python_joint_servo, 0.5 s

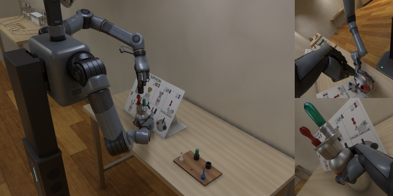R joints -1 33 -53 89 24 14 77, 450 -20 90, 8 95 -29, 100 -9 -1, 65, tips 17 7 123, 27 87 124, 6 89 125, -17 91 121. L joints 89 51 -95 97 -46 50 111, 434 -48 352, -1 -1 -100, 36 93 -1, 24, tips 17 -28 123, 25 -68 124, 6 -68 124, -14 -43 56. Torso joints 812. Base. Camera -368 -1128 1010, 54 69 -49, 78 -62 -1
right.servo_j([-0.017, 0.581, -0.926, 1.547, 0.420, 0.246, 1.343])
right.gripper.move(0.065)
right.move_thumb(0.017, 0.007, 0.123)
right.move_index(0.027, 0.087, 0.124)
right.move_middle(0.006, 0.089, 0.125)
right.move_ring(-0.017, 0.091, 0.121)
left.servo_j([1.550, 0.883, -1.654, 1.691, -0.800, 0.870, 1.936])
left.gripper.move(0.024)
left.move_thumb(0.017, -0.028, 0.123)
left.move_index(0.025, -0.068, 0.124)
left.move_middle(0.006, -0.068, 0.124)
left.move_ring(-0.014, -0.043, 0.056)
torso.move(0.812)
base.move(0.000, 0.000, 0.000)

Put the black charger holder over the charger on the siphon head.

right.servo_j([-0.016, 0.584, -0.927, 1.547, 0.421, 0.247, 1.346])
right.gripper.move(0.050)
right.move_thumb(0.019, 0.023, 0.122)
right.move_index(0.026, 0.077, 0.125)
right.move_middle(0.006, 0.086, 0.125)
right.move_ring(-0.017, 0.087, 0.122)
left.servo_j([1.535, 0.859, -1.682, 1.680, -0.828, 0.776, 1.997])
left.gripper.move(0.009)
left.move_thumb(0.018, -0.043, 0.119)
left.move_index(0.025, -0.059, 0.123)
left.move_middle(0.006, -0.060, 0.121)
left.move_ring(-0.013, -0.043, 0.056)
